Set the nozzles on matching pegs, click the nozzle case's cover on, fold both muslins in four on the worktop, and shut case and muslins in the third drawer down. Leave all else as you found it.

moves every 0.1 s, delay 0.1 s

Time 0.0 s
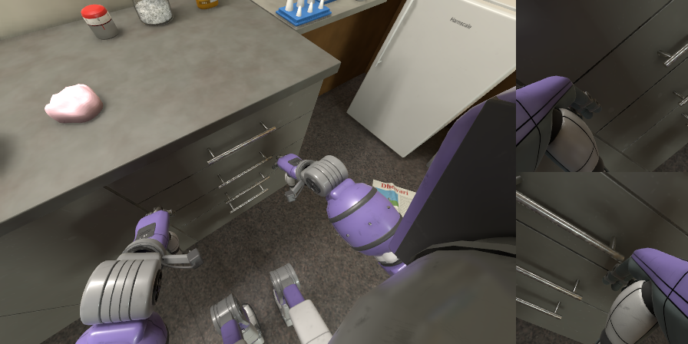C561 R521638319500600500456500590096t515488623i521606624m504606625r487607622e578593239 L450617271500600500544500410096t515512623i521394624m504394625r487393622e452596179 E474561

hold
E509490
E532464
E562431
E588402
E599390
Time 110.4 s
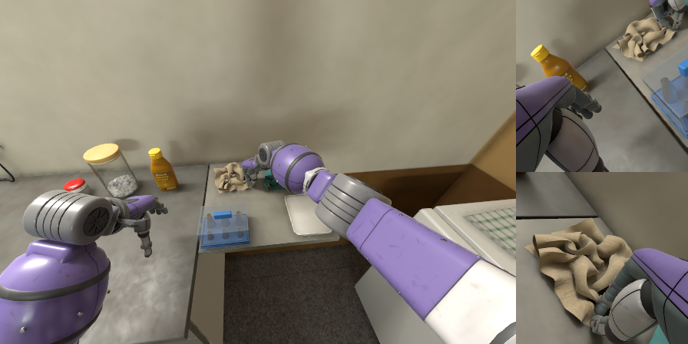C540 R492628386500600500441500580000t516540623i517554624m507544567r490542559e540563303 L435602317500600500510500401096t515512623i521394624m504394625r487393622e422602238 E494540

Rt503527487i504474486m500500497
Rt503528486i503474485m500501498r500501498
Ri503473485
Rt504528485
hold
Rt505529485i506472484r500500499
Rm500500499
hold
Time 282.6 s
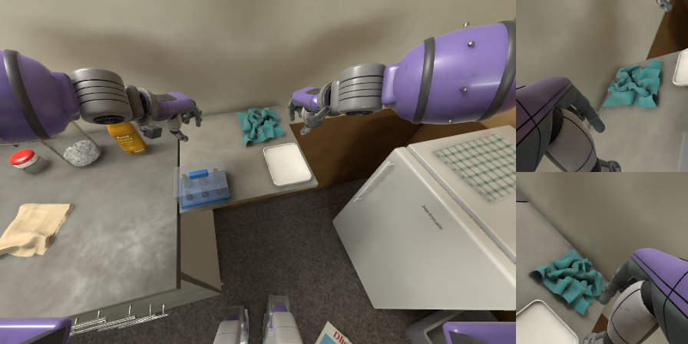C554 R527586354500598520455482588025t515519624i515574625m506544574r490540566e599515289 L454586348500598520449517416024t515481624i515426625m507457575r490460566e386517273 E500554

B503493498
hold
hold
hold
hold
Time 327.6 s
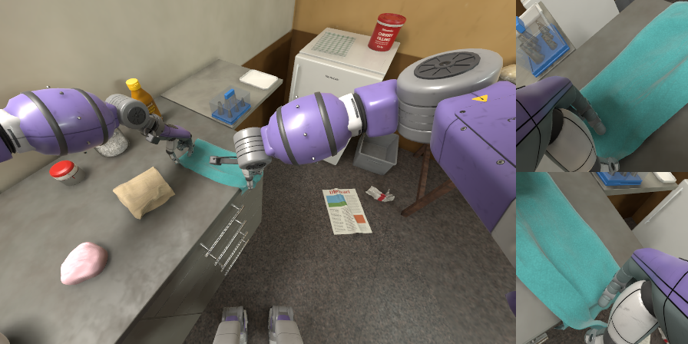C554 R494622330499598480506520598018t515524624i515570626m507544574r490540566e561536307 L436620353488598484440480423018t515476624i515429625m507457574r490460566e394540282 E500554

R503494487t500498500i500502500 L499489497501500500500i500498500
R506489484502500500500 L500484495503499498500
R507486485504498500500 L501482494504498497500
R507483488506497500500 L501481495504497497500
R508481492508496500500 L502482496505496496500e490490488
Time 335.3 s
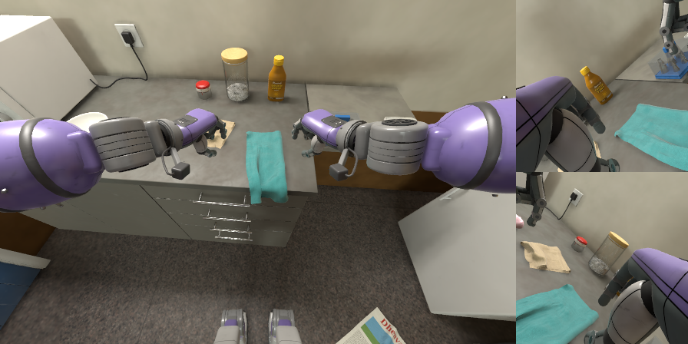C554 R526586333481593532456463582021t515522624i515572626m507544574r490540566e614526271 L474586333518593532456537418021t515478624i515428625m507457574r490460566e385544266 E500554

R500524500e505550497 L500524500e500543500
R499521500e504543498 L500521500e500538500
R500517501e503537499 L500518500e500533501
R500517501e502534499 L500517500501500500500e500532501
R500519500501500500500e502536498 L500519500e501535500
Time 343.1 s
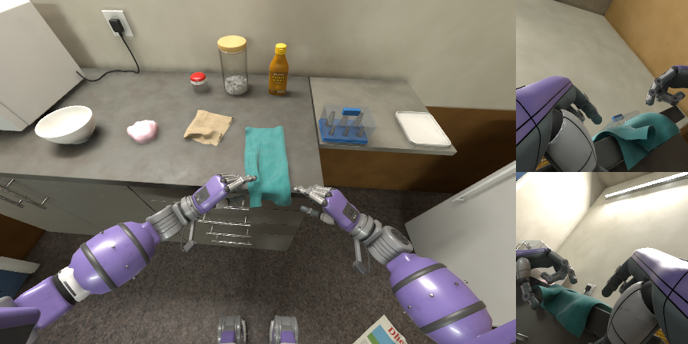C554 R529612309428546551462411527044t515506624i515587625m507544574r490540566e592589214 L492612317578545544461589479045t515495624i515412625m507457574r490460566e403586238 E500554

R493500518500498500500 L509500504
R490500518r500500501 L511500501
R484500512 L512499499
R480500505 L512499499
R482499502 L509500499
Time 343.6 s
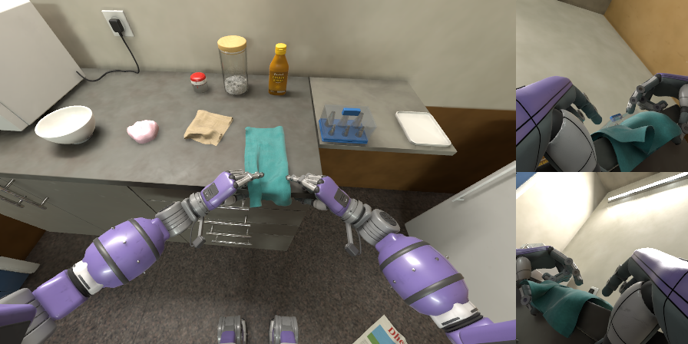C554 R524612317425545549462411525047t516504624i515588625m507544574r490540566e590591224 L497612319578545544461589478046t515495624i515412625m507457574r490460566e407588241 E500554

R487499502 L507500500t499499501
R493500501t499502500
R497500501
Rt498503500
hold
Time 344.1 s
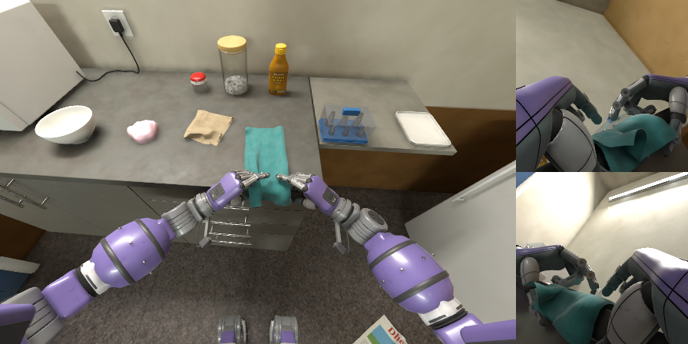C554 R518612318426545549462411525047t516504624i515588625m507544574r490540566e588593225 L500612319578545544461589479047t515496625i515412625m507457574r490460566e408590241 E500554

Lt500497500
Rt498503501
R500499500 L500500500
R499499498t498504501 L501499498t499498499
R499498497 L501499496t499498499
R499497496t499505500 L500499495
R499497495t500501500i500499500 L501499495t500499500
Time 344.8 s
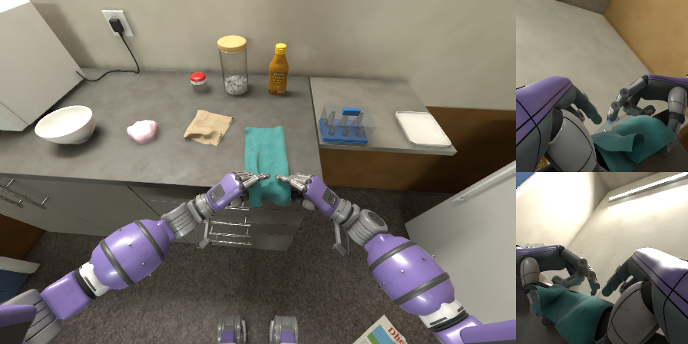C554 R518612317425545549462411525045t514506625i515588625m507544574r490540566e588593223 L501611317578545544461589479044t514493624i515412625m507457574r490460566e408589240 E500554

R499496494500502500500t500504500i500494500m500500499r500500499 L501498495500498500500t501501501
R499496495500504500500t501509500i501488500m500500497r500500497 L500497495499496500500i500501500
R499496495500505500500t501516499i501482499 L500496495500494500500
R500496495500505500500t500499500i500499500m500500501r500500501 L500496496500494500500t500498500i500502500
R500494495500507500500t500498499i499510500 L501496496500491500500t500496500i500505500
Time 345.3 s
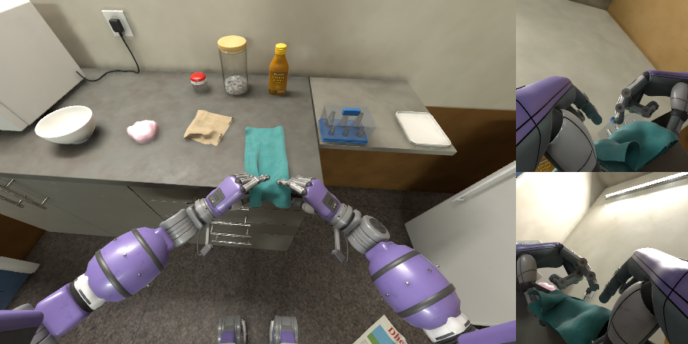C554 R517610314429545553464411527034t515510625i516573625m507544571r490540564e588593219 L501610315575545549462589476044t515494625i515413625m507457574r490460566e408590235 E500554

R500494496500509500500t500501499i499510500 L500495496500488500500t500500499i500502500
R500496495500511499500t499502500i500505500 L500495496500487500500t500497500i500504500
R500497496500511500500t499503500i500499500 L500496496500487500500t500490500i501510500m500500497r500500497
R500498496500510500500t500502500 L500498496500486500500t500483499i501517498
R501500496500510500500t500503500i500497500 L499499496500486500500t500498500i499500500m499500501r500500501
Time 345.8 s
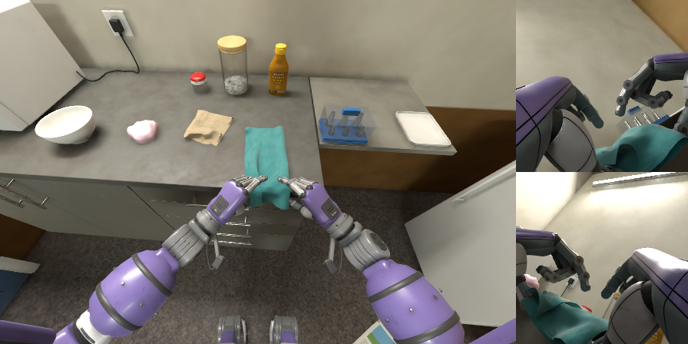C554 R518607312440546566469411534038t515510624i515583625m507544574r490540566e581594207 L500607314561545565469589467028t515484624i516425625m507457572r490460564e419596218 E500554

R500500496500510500500t500504500i500497500 L499500496500487500500i499494500
R500500497500510500500t501509500i501491500m500500498r500500498 L499500496500487500500t499505500i499493501
R500500497500510500500t500499500i500499500m500500501r499500500 L499500496500486500500t500501500
R500500496500509500500t500507499i500492499m499500500r500500499 L500499497500487500500
R500500498501506500500t500498500i500502500m500500501r500500501 L500500498500492500500
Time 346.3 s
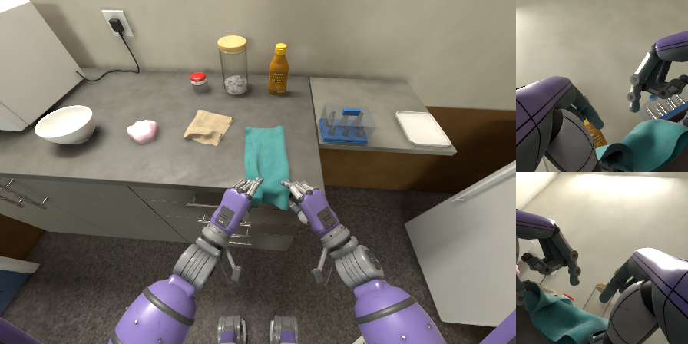C554 R519607311452546575475411538031t515515624i515578625m507544574r490540565e572594199 L499607312545545577478589461032t515486624i515421625m506457574r490460566e433598204 E500554

R500500500t500499500i500502500
R499500500500500500500
hold
hold
R498501499t500502500i500498500 L501501499t500497500i500503500
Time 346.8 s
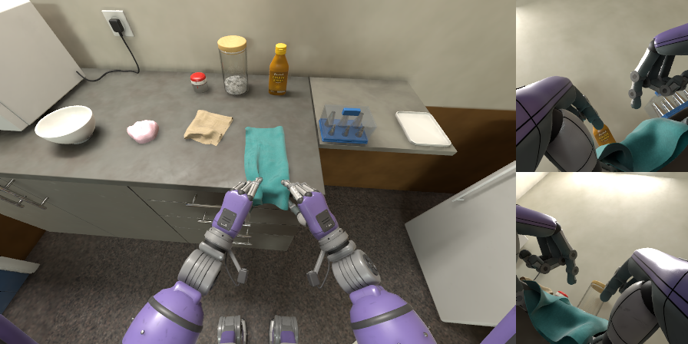C554 R519607311454545577476411539032t515515624i515579625m507544574r490540566e568595196 L499607312541545579479589460032t515486624i515421626m506457574r490460566e440598200 E500554

R496503499t500505500i500495500r500500499 L501502498t500495500i501505500m500499499r500500499
R495504498t500502500i500498500r501500500 L501503497t500498500i500502500m500499500r500500499
R496504498t500504500i500495500r500500501 L501503497t500495500i500505500r500501500
R498503498t500504500i500495500r500500501 L500503498i500505500r500500501
R500503498 L499503498t500496500i500505500
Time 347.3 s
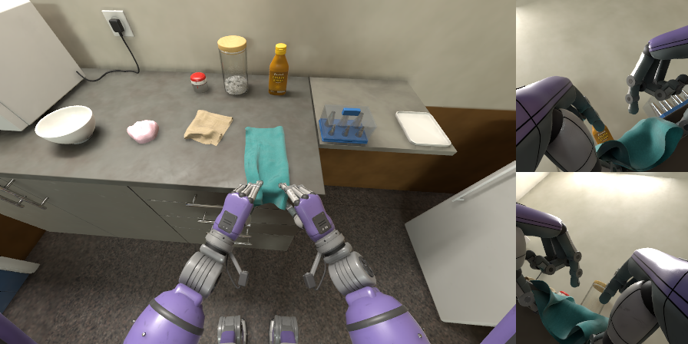C554 R517609310454545577476411539026t515518624i515574625m507544574r490540566e566595196 L499608311541545579479589460025t515481624i515425626m506456574r490460566e440598199 E500554

Rt500504500i500495500 L499503499t500496500i500505500
R501502499t500504500i500495500 L500503499t500496500i500506500
R501503499i500495500 L500502499t500496500i500506500
R501503499t500504500i500495500 L499503498t500496500i500506500
R500502499t500504500i500496500 L499503498t500496500i500505500
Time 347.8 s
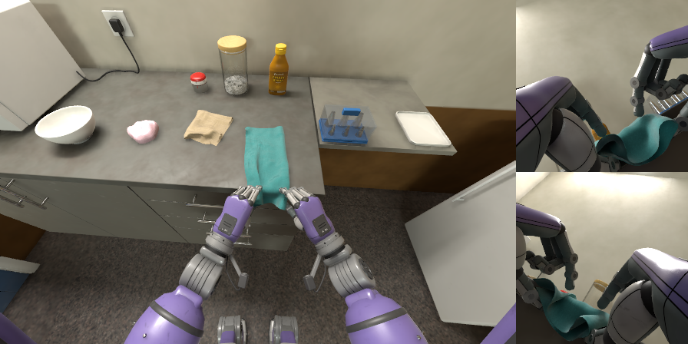C554 R517610309454545577476411539016t515524624i515567625m507544574r490540567e566595195 L499610310541545579479589460016t516475624i516433626m506456574r490460567e440598199 E500554

R500503498t500506500i500495500e495500498 L499503499t499495500i500506500
R501503498i500496500 L499503499t499495500
R501503498t499504500i500495500 L499503499t499495500i500505500
R501503499t499504500i500495500 L500503498t500495500i500506500
R501502499t500504500i501494500 L500502498t500495500i500506500
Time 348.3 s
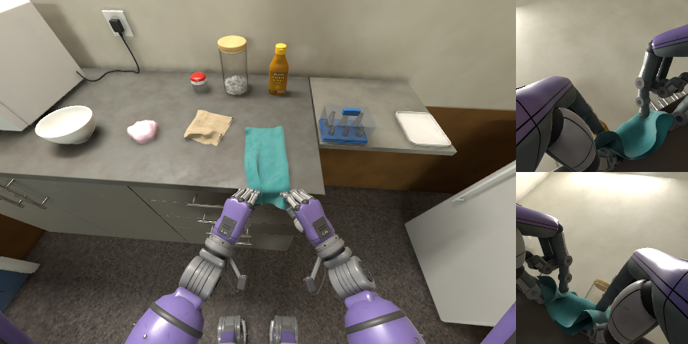C554 R517612308454545577476411539005t515531624i516559626m507544574r490540567e564595194 L499612309541545579479589460004t515468625i516442626m506456574r490460567e440597198 E500554

Rt500504500i501494500 L500501499t500495500i501507500
Rt500504500i501494500 Lt500495500i501507499
Rt500504500i501494499 Lt500495500i501507498
Rt500505500i501494498 Lt500494500
Rt500505500i501495498 Lt500493500i501505499
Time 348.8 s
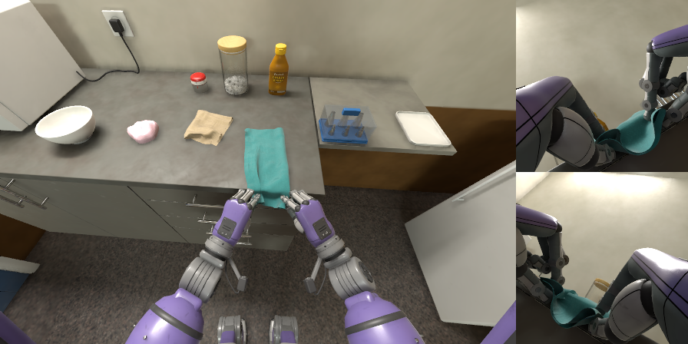C554 R518612308454545577476411539000t515536624i517552626m507544574r490540567e564595194 L499612309541545579479589460000t515463625i517448626m506456574r490460567e440597198 E500554

Rt500506500i500496499 Lt501491499
Rt500507499 Lt501489496i501509497m500500499r500500499
Rt500509499 Lt502481493i503517494m501500497r500500497
Rt501508498r500500499 Lt503475489i504523490
Rt502516494i502487495m500500498r500500497 Lt503473490m500500497r500500497
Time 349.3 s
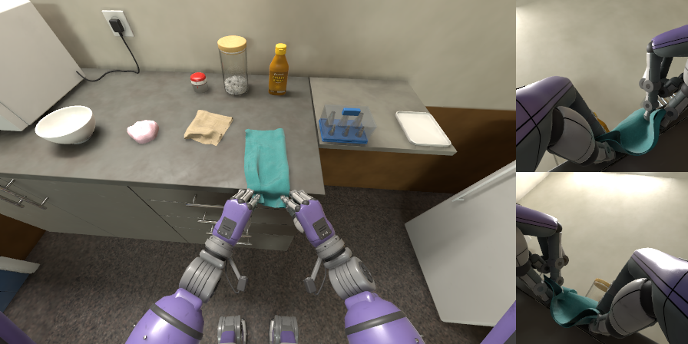C554 R518612308454545577476411539000t514538626i516553626m507544574r490540566e564595194 L499612309541545579479589460000t515463626i517449625m506456572r490460564e440597198 E500554

Rt503523491i504479491m500500497 Li504522490m500500497r500500497
Rt503525490i504477490m500500497r500500497 Lm500500497r500500497
Ri504478490m500500497r500500497 Lm500500497r500500497
R500498500499500500500m500500497r500500497 L499498500m500500497r500500497
R500494500498500500500m500500497r500500497 L498493501499500500500m500500497
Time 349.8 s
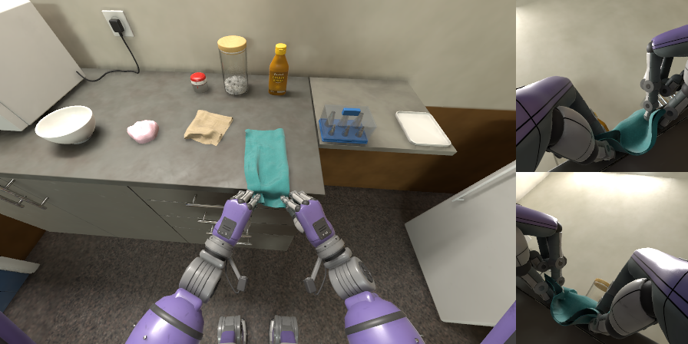C554 R518612308454545577476411539000t515538626i517552626m507544570r490540562e564595194 L499612309541545579479589460000t515462626i517448626m506456568r490460560e440597198 E500554

R501489501497500500500m500500497r500500497 L498489501497500500500m500500497r500499497
R501485502495500500500m500500497 L498486502495500500500m500500497
R500484503494500500500m500500497r500501497 L498485503494500499500
R500486505494500500500m500500497 L497486503493500500500m500499498r500499499
R500489506493500500500 L497488503493500500500
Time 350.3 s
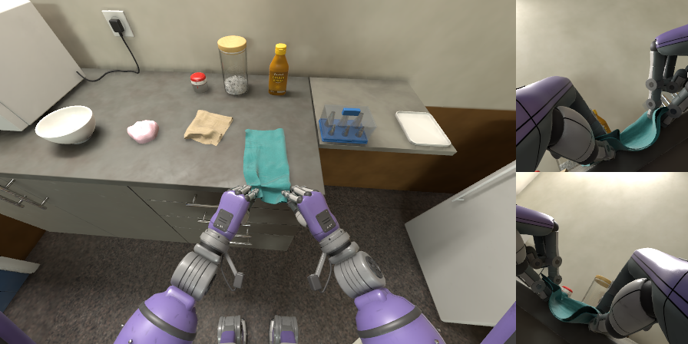C554 R518605309454552572476415547000t515538626i517552626m507544565r490541557e575592197 L497605310541552575480585452000t515462626i517448626m506456563r490458557e436597198 E500554

R500489505493500500500m500501498r500501499 L498489504493500500500r500499499
R501489505494500500500 L498489504493500500500r500499499
R501489505494500500500r500501499 L498489504494500500500
R500491504494500500500r500501499 L498490503494500499500
R500493503495500500500 L499493503495500500500
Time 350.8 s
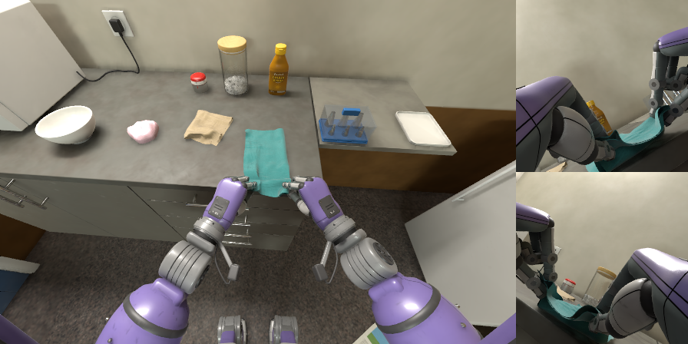C554 R518600311454560566476421556000t515538626i517552626m507545563r490542556e587589205 L496600312541560568480579442000t515462626i517448626m506455563r490457556e433597201 E500554

R500495502497500500500 L499496501497500500500
L500498500
L500499500
hold
hold
R500497504497500500500 L499497503498500500500
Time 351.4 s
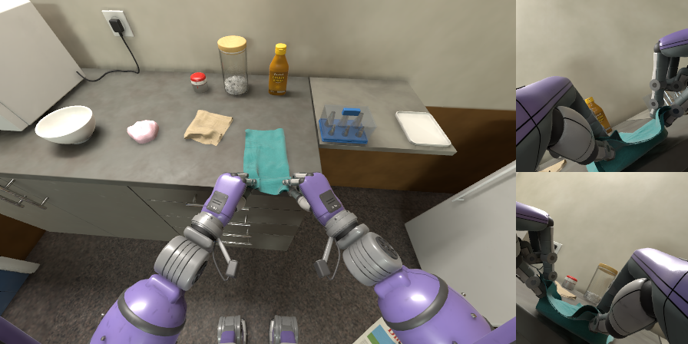C554 R518599312454563563476423559000t515538626i517552626m507545563r490543555e592587209 L496598312542563566480577439000t515462626i517448626m506455563r490457556e432598203 E500554

R500494507495500500500 L499494506495500500500
R500490510493500500500 L499490510493500500500e494504521
R500488512491500500500e525484538 L499489512491500500500
R500487513490500499500 L499488513490500500500
R500488513490500499500 L499487513490500500500
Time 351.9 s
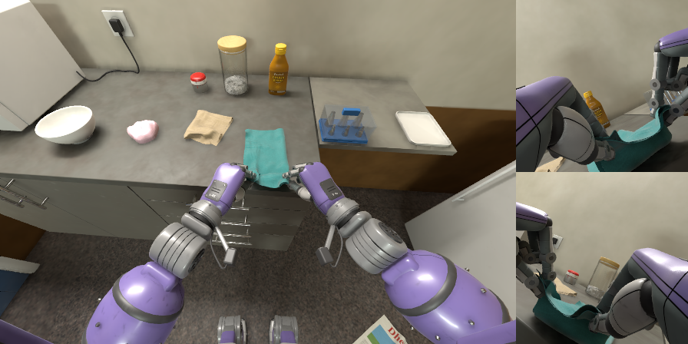C554 R518595316454569557477429567000t515538626i517552626m507545563r490543555e601583222 L495595316542569560480571432000t515462626i517448626m506455563r490457556e430599211 E500554

R500489513491500500500 L499488512491500500500
R500489514491499500500 L499489513491500500500
R500490515490499500500 L499491514490500500500
R500493516490500499500 L499493515490500500500
R499494517491500499500 L499494516491500499500
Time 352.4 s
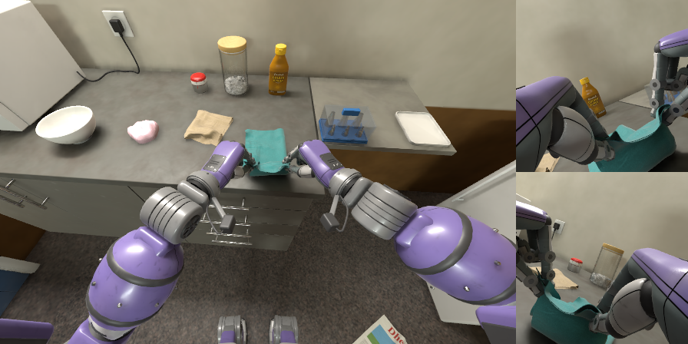C554 R518590323455578543476442578000t515538625i517552626m507545563r490543555e607575240 L495590322542578546480557421000t515462626i517448626m506455563r490457556e430601227 E500554

R499495517491500500500 L499494517491500499500
R499495517490500500500 L499495516490500500500
R500495517490500500500 L499496516490500500500
R500495518491500500500 L499495517491500500500
R499495518491500500500 L499495517491500500500
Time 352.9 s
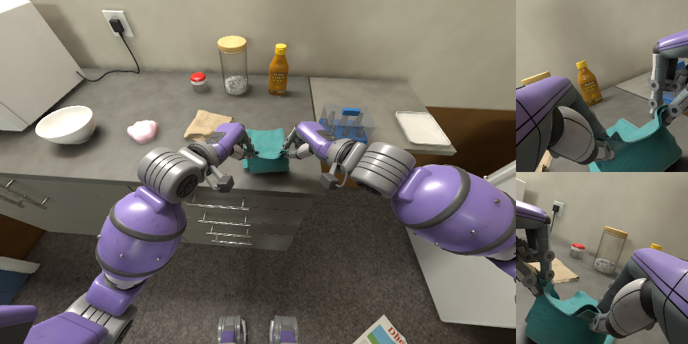C554 R517587331455585529475458587000t515538625i517552626m507545563r490543555e607570254 L494587330542585532481542412000t515462626i517449626m506455563r490457556e432600244 E500554

R499495518490500500500 L499495517490500500500
R499496518490500500500 L499495517490500500500
R500498518491500500500 L499497518490500500500
R500499518491500499500 L499500518491500500500
R499502519491500499500 L499502518491500500500
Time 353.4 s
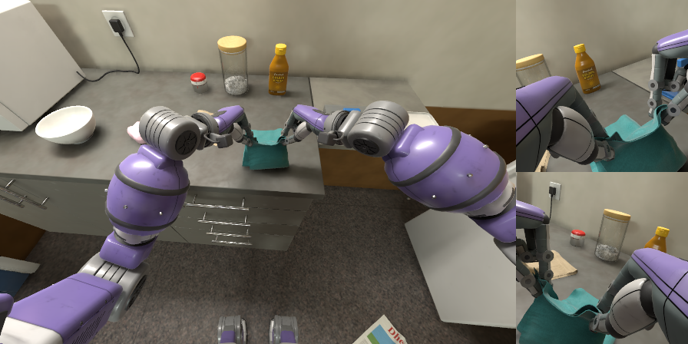C554 R517586340455588513475474593000t515538625i517552626m507545563r490543555e603566266 L494585339543589516481526405000t515462626i517449626m506455563r490457556e435595260 E500554

R498504520490500500500 L498504519491500499500
R499505522490501500500 L498505521490500499500
R499506522491501500500 L499506521490500500500
R499506521491500500500 L499506521491500500500e499485523
R500506520491500500500 L499506520491500500500e493482522
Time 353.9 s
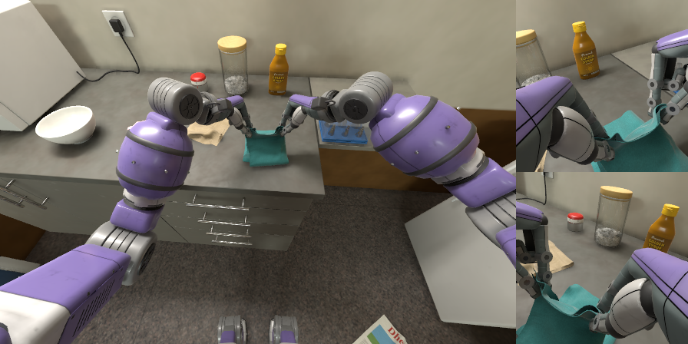C554 R516588351456590497476491597000t515538625i517552626m507545563r490543555e596564277 L493587349543590499481508402000t514462626i517449626m506455563r490457556e438589271 E500554

R499506521491500499500 L498506520491500500500e498482521
R499507521491500499500 L498507521491500500500e504484519
R499511521491500500500 L499511520491500500500e503483519
R499512522491500500500 L499512521491500500500e501480519
R500513521491500499500 L498513521491500500500e504480518
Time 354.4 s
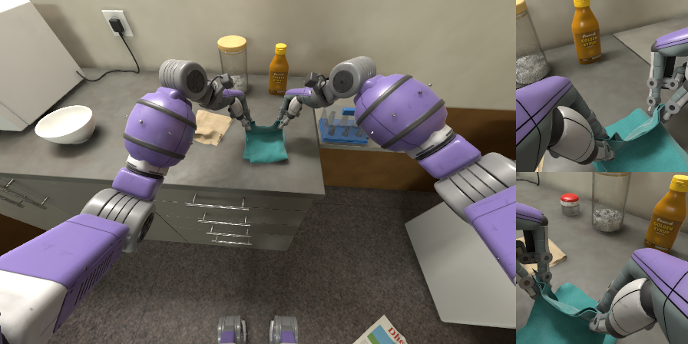C554 R516593362456587479475510596000t515539625i517552626m507545563r490543555e583560288 L493592360543588482480489403000t514462626i517449626m506455563r490457556e437577285 E500554

R500514521491501499500 L498514521491500500500
R500513517493501500500 L499512517493499500500
R500508511495500500500 L500508511495499500500
R500504505 L500504505
R500501502
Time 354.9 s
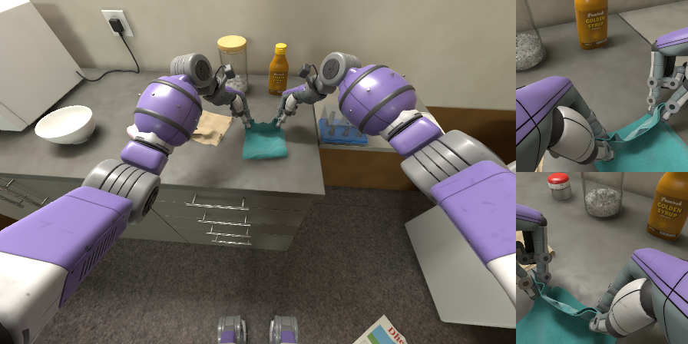C554 R515598370456584467475524594000t515539625i517552626m507545563r490543555e573557295 L492598368544585470480476405000t514462626i517449626m506455563r490457556e442570291 E500554

hold
hold
R502503499498501500500 L500504501498500500500
R504507498496501500500 L501507501496500500500
R503510499495500500500 L501509501495500500500
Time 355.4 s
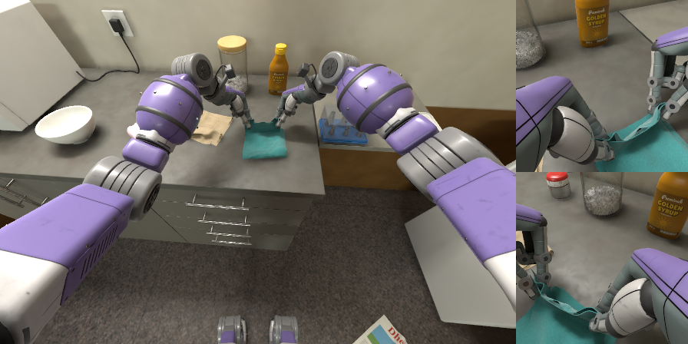C554 R516599370456583466476525594000t515539625i517552626m507545563r490543555e572557295 L492599369544584468481474405000t514462626i517449626m506455563r490457556e443569292 E500554

R502511500495500499500 L500511501495500500500
R500509500496500499500 L499510501496500500500
R500508499496500500500 L499508500497500500500
R501505499t502518493i502484493m500500502r500499503 L500505499498500500500t502480493i502516493m500501503r500501502
R501502500t501509497i501493497m500499506r500499505 L500503500t501490496i501506497m500502507r500501505
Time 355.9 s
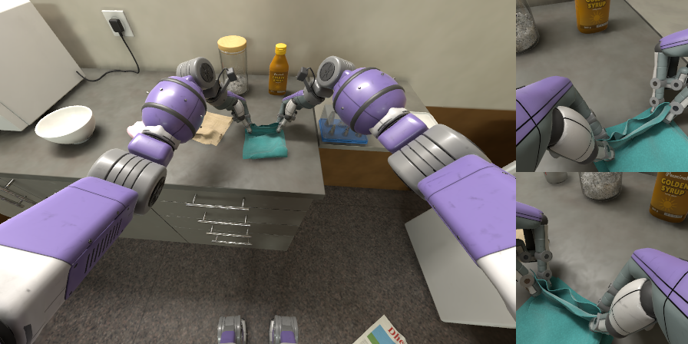C554 R516604370456581460476532592000t515539625i517552626m507545563r490543555e569557296 L492603369544581462480468407000t514462626i517449626m506455563r490457556e445567293 E500554

R500500501t501496499i500506499m500497509r500496507 L500500501t499502498i496494499m500501507r500502509
R500499501t501500499i500501499m500499508r500498507 L499498501t499499499i493496500m500500506r500502508
R500498502t500494499i499507499m500500506r500499506 L499498502t501505499i496493499m500500506r500501505
R500498502t500497500i499504500m500500502 L500498502t500504500i498496500m500500502r500500502
R499499503t500492500i499509500m499501501 L501499503t500509500i498492500m500500502r500500501
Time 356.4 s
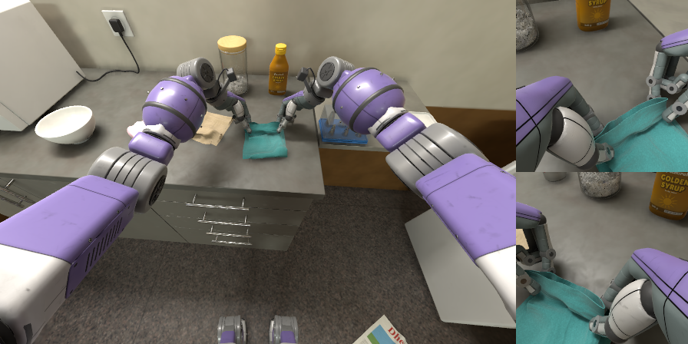C554 R516604370456580460476533591000t515536624i516557625m507543574r490540565e568556297 L492603369544581462480467408000t515463624i516443625m506457573r490460565e445566294 E500554

R500499503t500496501i499504501 L500499503t500503500i499497500m500500501
R500499504t500492500i499508500 L500499504t500507500i499493500
R500499505t500497500i500503500 L500499505t500502500i500498500
R499499506t500494500i500506500 L500499506t500507500i500493500
R500499506 L500499506
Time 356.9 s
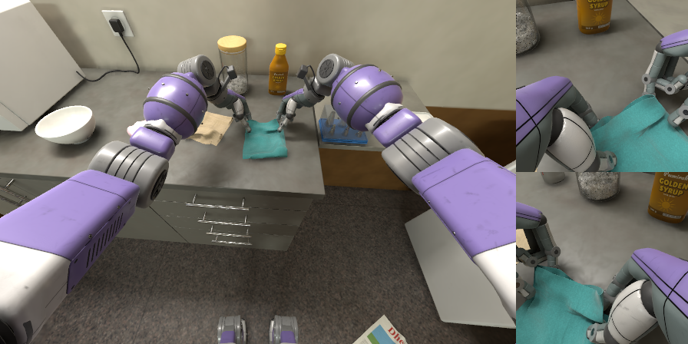C554 R516603372456580460476533591011t515528624i515565625m506544574r490540566e565555298 L492603371544581462480467408009t515470624i515436625m506456574r490460566e446564296 E500554

R500500507 L500500507
R500500508 L500500508
R500500509 L500499509
R499500508 L500500508
R499500505
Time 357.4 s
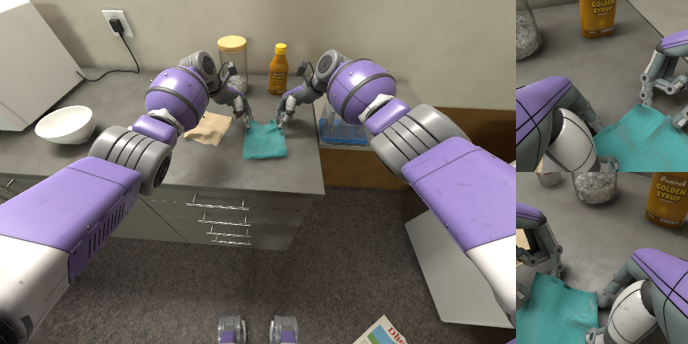C554 R516603376456580459476533591017t515525625i515569625m506544574r490540566e557550302 L492603376544581462480467408016t515475624i515431625m506456574r490460566e450557299 E500554

hold
hold
hold
R510493498501500500500t500498500i499502500 L494489500501500500500t500502500i499498500
R518485496503500500500 L489478499503500500500t500504500i499497500
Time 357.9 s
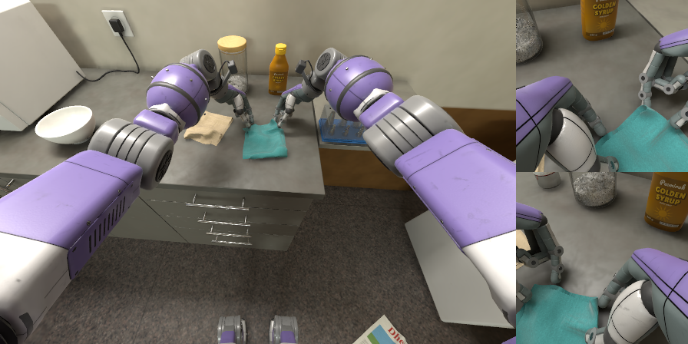C554 R516603377456580460476533591017t515525625i515569625m506544574r490540566e556549302 L492602376544581462480467408016t515475624i515431625m506456574r490460566e450556299 E500554

R517480491507500500500t500493500i500507500 L484476497507500500500t501505500i500495500
R509478486510500500500e548513481 L481479495510500500500t500504500
R505478483512499500500t500498500i500502500e544510480 L479482494512501500500t500503500i500497500
R502478482514496500500t500495500i500504500 L479482495514503501500t500504500i500496500
R500480483515493500500t500497500i499502500 L480484496515506502500
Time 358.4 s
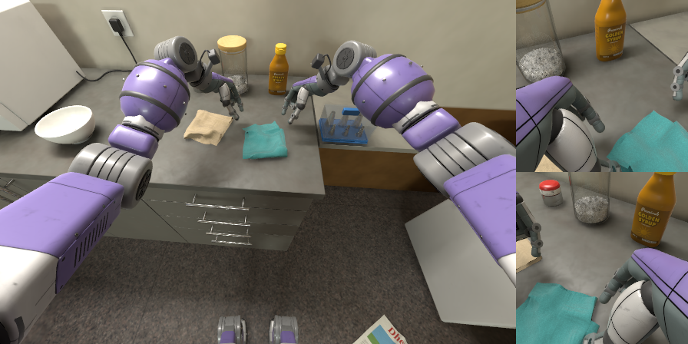C554 R523592372457587474475517595026t515519625i515575625m506544574r490540566e578555294 L482591375543587476480483404025t515481624i515426625m506456574r490460566e439564294 E500554

R496488487511488498500t500494500i500505500 L485491497512511503500t500503500
R493495491508484496500t500498500i500502500 L488496498510515505500i500498500
R491498492508482495500t500496500i500504500 L490498499509517506500i500499500
R491498492508483495500t500498500i500502500 L491498499509517505500t500501500i500499500
R491497492508483496500t500497500i500503500 L491497498509516505500t500501500
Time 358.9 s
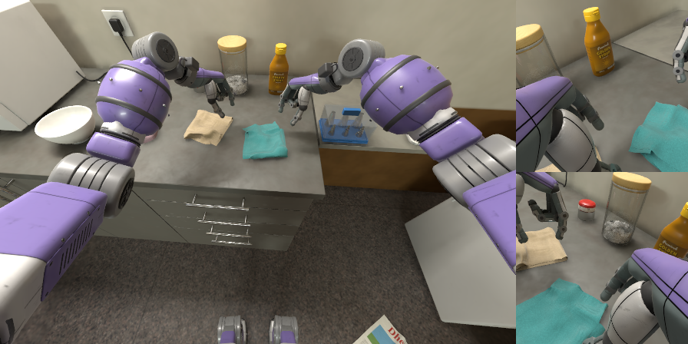C554 R521587365468593482452500588034t515513625i515581625m506544574r490540566e585556290 L475587374531594486457501410030t515484624i515422625m506456574r490460566e431567291 E500554

R492498492507483496500i500502500 L490498498509516506500t500502500i500499500
R492498492507482495500t501497500i500503500 L490499498509516506500
R492498492508482495500 L491498498509516505500i500499500
R492498491508483495500t500497500i500502500 L490498498509517506500i500499500
R492498491508483495500t500497500i500503500 L490498498509516506500t500501500i500499500
